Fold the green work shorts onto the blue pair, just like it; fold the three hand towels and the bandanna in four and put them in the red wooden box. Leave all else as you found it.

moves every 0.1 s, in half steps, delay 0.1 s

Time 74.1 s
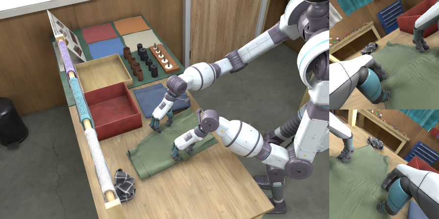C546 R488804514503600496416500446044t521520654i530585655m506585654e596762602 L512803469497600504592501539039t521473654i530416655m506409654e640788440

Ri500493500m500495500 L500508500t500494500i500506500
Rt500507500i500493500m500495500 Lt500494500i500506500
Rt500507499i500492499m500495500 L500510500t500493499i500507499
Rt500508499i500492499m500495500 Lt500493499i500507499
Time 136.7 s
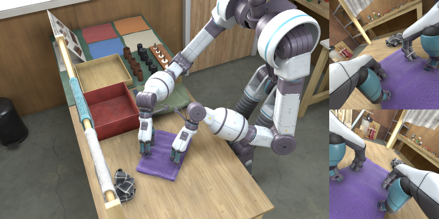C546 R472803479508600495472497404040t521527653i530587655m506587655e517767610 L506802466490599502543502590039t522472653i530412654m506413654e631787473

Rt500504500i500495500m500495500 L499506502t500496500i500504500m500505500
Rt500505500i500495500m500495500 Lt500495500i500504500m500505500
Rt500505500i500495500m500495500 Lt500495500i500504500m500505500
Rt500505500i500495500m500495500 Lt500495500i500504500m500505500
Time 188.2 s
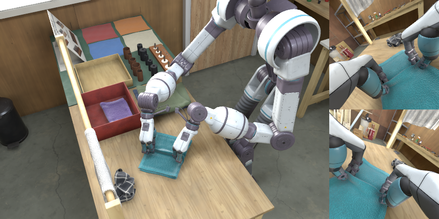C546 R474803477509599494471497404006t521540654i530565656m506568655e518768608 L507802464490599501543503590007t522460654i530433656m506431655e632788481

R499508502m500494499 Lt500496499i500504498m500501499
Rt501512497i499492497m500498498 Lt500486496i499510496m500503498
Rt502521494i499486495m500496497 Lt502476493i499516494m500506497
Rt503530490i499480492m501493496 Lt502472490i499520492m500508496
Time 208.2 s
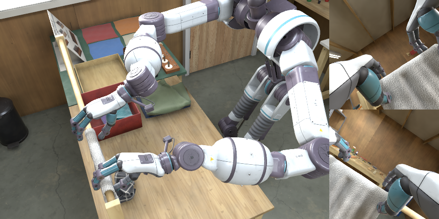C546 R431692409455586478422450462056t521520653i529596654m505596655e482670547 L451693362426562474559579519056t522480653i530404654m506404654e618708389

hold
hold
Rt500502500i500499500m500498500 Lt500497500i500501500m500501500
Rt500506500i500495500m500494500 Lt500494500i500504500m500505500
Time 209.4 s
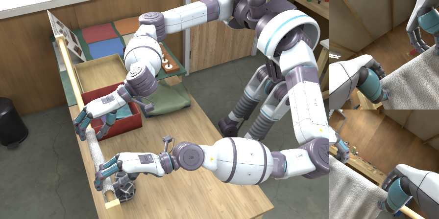C546 R431692409455586478422450462033t522529653i529585654m506581655e482671547 L451693362426562474559579519035t522470653i530414654m506415654e618708389

Rt500504500i501496500m500494500 Lt499496500i500504500m500505500
Rt500505500i501496500m500494499 Lt500496500m500505500
Rt500506500i500496500m500493499 Lt500496500i500504500m500505500
Rt500503500i500496500m500496499 Lt500496500i500504500m500506500
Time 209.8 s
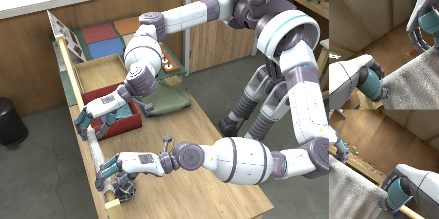C546 R431692409455586478422450462026t521531654i530579654m505576656e482671547 L451693362426562474559579519028t521466653i530417655m506419655e618708389

Rt500502499i500496500m501498499 Lt500495500i500505500m500502499
Ri500495500 Lt500495500i500506500
Ri500495500 Lt500494500i500502500
Ri500494500m500498499 Lt500496499i500505499m500505499
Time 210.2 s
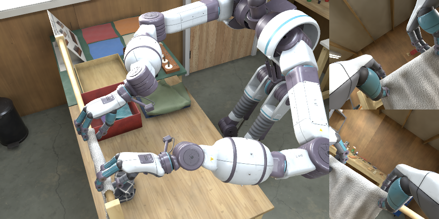C546 R431692409455586478422450462026t522530653i530576655m506576655e482671547 L451693362426562474559579519026t521464654i530418656m506418655e618708389

Rt500504500i500497499 Lt501492498i500508498m500507499
Rt500508499i500495498m500496499 Lt501488497i500510497m500508498
Rt501512498i499492497m500495498 Lt501488497
Rt501513497i499491497m500494498
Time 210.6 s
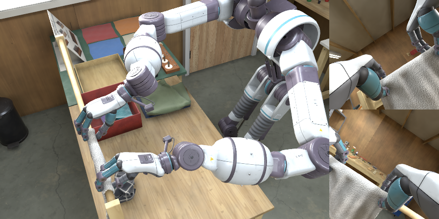C546 R431692409455586478422450462024t522531654i530576655m506576655e482671547 L451693362426562474559579519024t521463654i530419655m506419656e618708389

hold
hold
hold
hold
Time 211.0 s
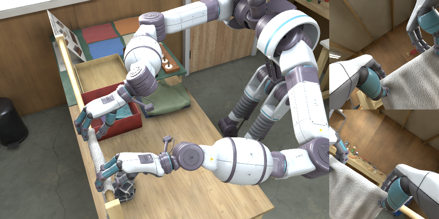C546 R431692409455586478422450462024t521531653i530576655m506575655e482671547 L451693362426562474559579519024t521463654i530418655m506419656e618708389

hold
hold
hold
hold
hold
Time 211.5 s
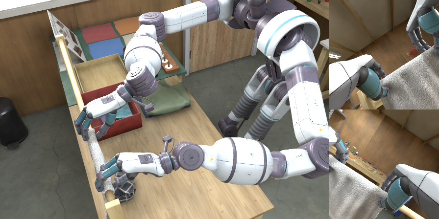C546 R431692409455586478422450462024t521531653i530576655m506575655e482671547 L451693362426562474559579519024t521463654i530418655m506419656e618708389

hold
Re500490504 L502500501
R502498501 L504498502
R503496499e500476504 L505498503
R504496500e500476504 L506496501
R505494503e499480502 L508496502
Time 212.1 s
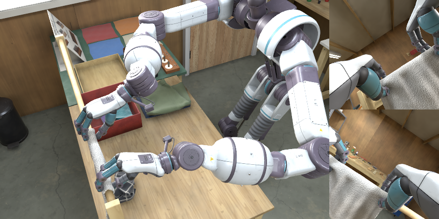C546 R431692409455586478422450462024t521531653i529575655m506575655e482667547 L451693362426562474559579519024t521463654i530418655m506419656e618708389

R505492503 L509494505
R505492503
R507490504 L510492503
R507490504 L512490504
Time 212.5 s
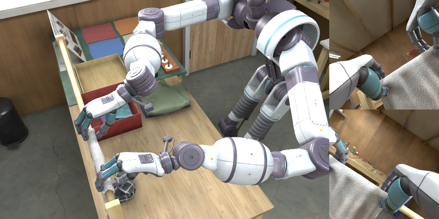C546 R431692409455587478422450462024t521531654i529575655m506575655e481666548 L451693362426562474559579519024t521463654i530418655m506419656e618707389

R507490504 L513490505
R507492504 L513490505
R507492504 L513490505
R505494503 L513490505
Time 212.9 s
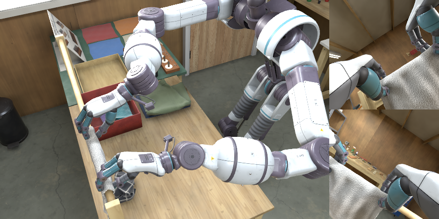C546 R432690409455586478422450462020t522533653i529573654m506574655e481665548 L452692362426562474559579519025t521463654i530418655m506418656e619707389

R504496502
L504500500
R498502499t500503500i500498500 L500504500
R498500499m500498500 L500502500
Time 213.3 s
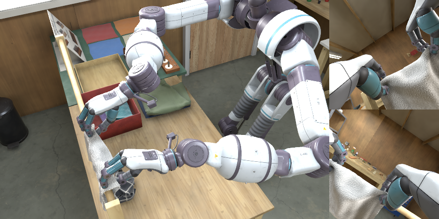C546 R433689410455586478422450462007t523543651i529568653m506570653e481665548 L454690363426561474558579519017t522459653i530422654m506421655e621706389

R500498500t500503500i500498500
R500498500t500504499i500497499m500497499 L502500501i500506499
R502496501m500497499
Ri500496499 L502500501m500505498
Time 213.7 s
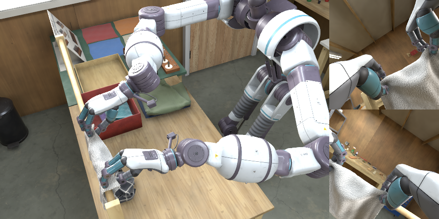C546 R433689410455586478422450462005t523543652i529567653m506569654e481665548 L455690363426561474559579519015t522458652i530423654m506422655e621706389

R502496501 L503500499t500495499
Li500504499
R502496501t500504499m500498500 L503500499t500496499
R502496501 Lt500496499i500504499m500503500
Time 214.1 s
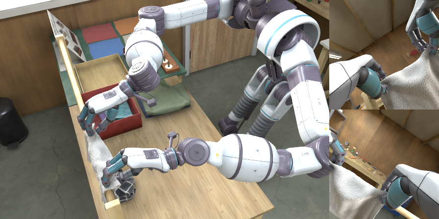C546 R433688410455586478422450462004t523543652i529567653m506568653e481664548 L455689364426561474559579519009t522455652i530426654m506425654e622706389

R503496499t500505499 L503498499
R503496499i500496499 L502498501t500496499m500503500
R502496501 L502498501i499504499
R502496501m500498499 L502498501t500496499m500503499
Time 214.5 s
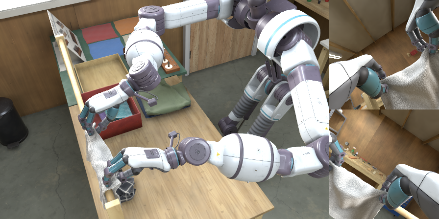C546 R434687410455586478422450462003t523543652i529567654m506567654e481664548 L456689364426562474559579519005t522453652i530427654m505427654e622705388

R502496501t500506499 L504498500
L504498502
R502496501i500495499 L504498502i500504499
R502496501m500498500 L502498501
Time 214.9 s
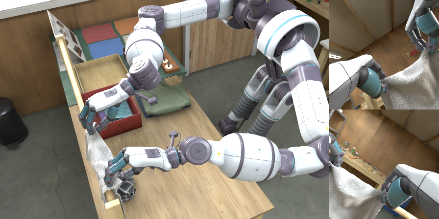C546 R434686410455586478422450462003t523544652i530567654m506566653e481663548 L456689364426562474559579519004t522452652i529428654m505428654e623705388

R502496501t500506498 L503498499t500496499m501502500
Rt500507498i500494498m500497499 L502498501
hold
Lt500495499
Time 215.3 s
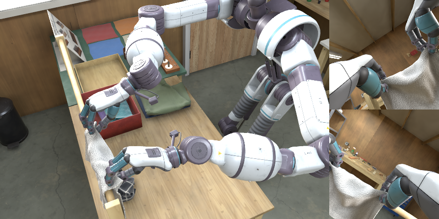C546 R435686410455586478422450462002t523543652i530566654m506565654e481663549 L457688364426562474559579519003t522452652i529428654m506429654e623705388

Li500504499
Lm500502499
Li500505499
hold
